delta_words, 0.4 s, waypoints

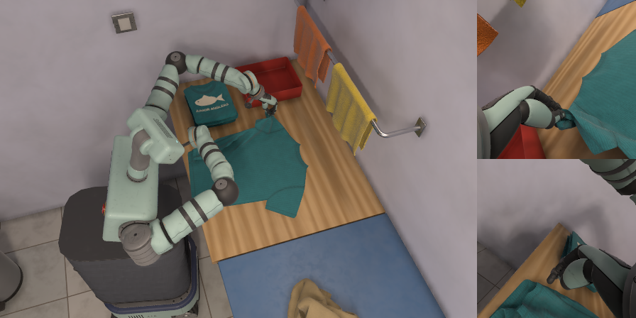R -195 1393 1061, -8 100 5, -22 -7 97, 0, tips 8 53 94, 16 29 97, 5 51 107. L 125 1358 1193, 0 100 0, -100 0 -8, 0, tips 18 -44 101, 18 -51 107, 4 -35 99. Base. Camera 2265, 0 82 57, 100 0 0

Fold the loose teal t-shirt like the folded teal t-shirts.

R right 0t506505497i501500501m499485492 L right 3 near 6t501471477i497532482m500502498 B500501501
